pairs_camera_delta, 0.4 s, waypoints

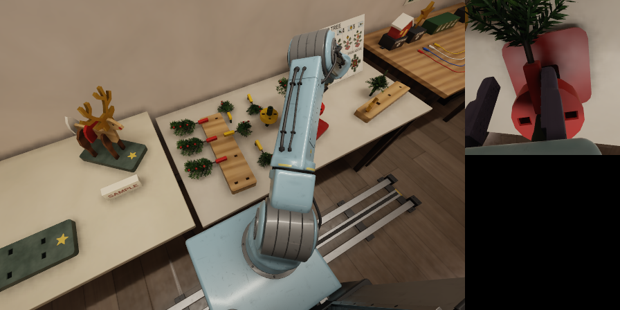R 331 -261 948, -21 34 92, 71 -59 38, 44. Base. Camera 807, 0 -55 -83

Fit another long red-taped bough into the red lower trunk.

position x=+9 y=-34 z=-53 rotation rx=+0.3 ry=-0.3 rz=-0.1 | base forward=+0 left=+0 turn_left=+0.0
